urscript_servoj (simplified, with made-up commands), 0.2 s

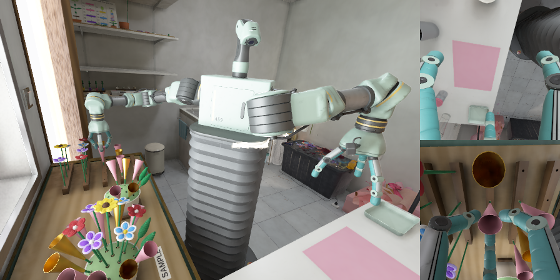R joints 120 119 -118 100 -141 111 18, 174 -654 147, -1 0 -100, -34 94 0, 33, tips 0 -24 146, 21 12 147, -21 12 146. L joints 94 -11 72 139 30 124 97, 254 400 325, 0 0 -100, 0 -100 0, 142, tips 0 82 147, 71 -41 147, -71 -41 147. Torso joints 450. Base. Camera 837 201 591, -87 -33 -36, -38 92 8
right: servoj([2.0935, 2.0795, -2.0582, 1.7475, -2.4529, 1.9460, 0.3147])
right: rq_move(197)
right: set_thumb([0.000, -0.024, 0.146])
right: set_index([0.021, 0.012, 0.147])
right: set_middle([-0.021, 0.012, 0.146])
left: servoj([1.6324, -0.1949, 1.2553, 2.4226, 0.5277, 2.1616, 1.6974])
left: rq_move(0)
left: set_thumb([0.000, 0.082, 0.147])
left: set_index([0.071, -0.041, 0.147])
left: set_middle([-0.071, -0.041, 0.147])
set_torso([0.450])
set_base([0.000, 0.000, 0.0000])

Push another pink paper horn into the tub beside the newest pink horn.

right: rq_move(225)
right: set_thumb([0.000, -0.022, 0.145])
right: set_index([0.017, 0.010, 0.146])
right: set_middle([-0.018, 0.010, 0.145])
set_base([0.000, 0.000, 0.0001])
